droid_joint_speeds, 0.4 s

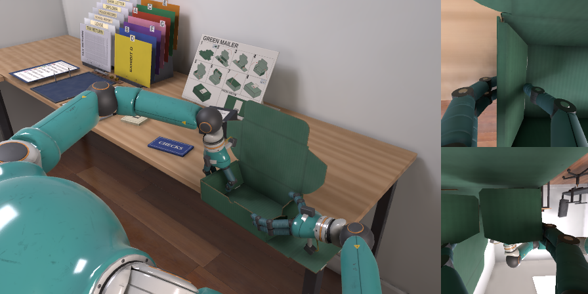R joints 67 59 -33 85 -39 63 7, 550 -100 830, -4 98 -20, -100 -4 -1, 124, tips 0 -96 130, 12 42 151, -12 47 149. L joints 118 55 -84 91 -93 75 -30, 599 106 788, 18 -4 -98, -7 -100 3, 32, tips 0 23 145, 12 -26 146, -12 -26 146. Torso joints 331. Base. Camera -106 -547 1487, 63 59 -51, 68 -73 0

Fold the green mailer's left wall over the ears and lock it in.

[0.00, 0.00, 0.00, 0.01, 0.00, 0.00, 0.00, 0.00, 0.000, 0.000, 0.000, 0.000, 0.019, 0.001, 0.000, 0.014, 0.002, -0.07, 0.09, 0.05, 0.03, 0.05, -0.09, -0.08, 0.95, 0.000, -0.044, -0.017, 0.000, 0.039, -0.013, 0.000, 0.039, -0.013, 0.000, 0.000, 0.000, 0.000]
